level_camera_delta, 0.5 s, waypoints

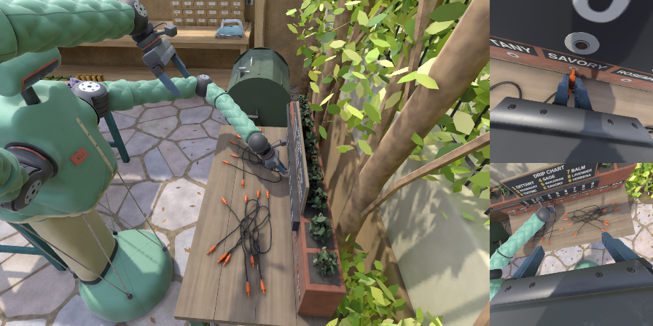R -198 380 771, 50 87 -4, -8 0 -100, 110. L 179 908 921, 61 79 -4, -8 1 -100, 12. Base. Camera 1761, -1 68 73, 100 1 0

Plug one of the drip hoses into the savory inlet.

R498500500 L518498498499501500488 B500499500
